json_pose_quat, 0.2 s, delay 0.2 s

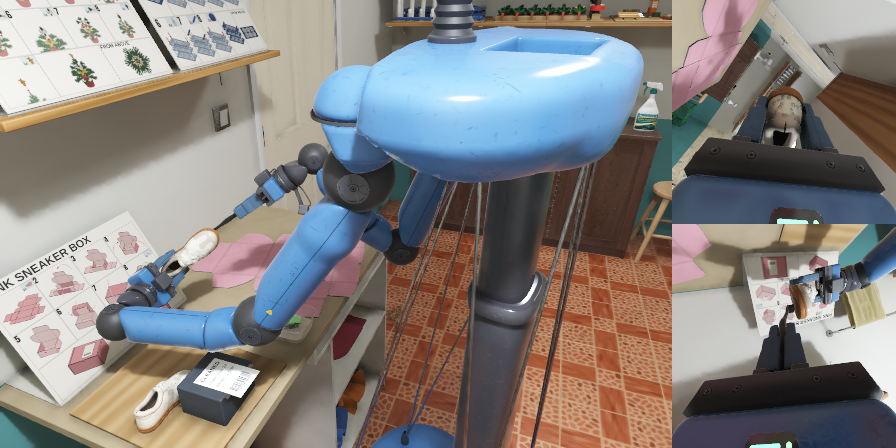R 514 72 314, 63 55 -55, -57 81 15, 9. L 621 212 202, 31 -95 4, 49 20 85, 45. Base. Camera -282 793 807, 51 -73 -46, -83 -56 -3
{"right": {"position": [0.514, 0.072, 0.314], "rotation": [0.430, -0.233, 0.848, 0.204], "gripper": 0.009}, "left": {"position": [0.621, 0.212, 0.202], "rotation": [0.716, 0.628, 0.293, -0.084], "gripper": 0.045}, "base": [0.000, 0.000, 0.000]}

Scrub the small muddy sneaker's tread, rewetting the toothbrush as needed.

{"right": {"position": [0.486, 0.055, 0.334], "rotation": [0.428, -0.236, 0.847, 0.208], "gripper": 0.000}, "left": {"rotation": [0.715, 0.628, 0.295, -0.083], "gripper": 0.035}}
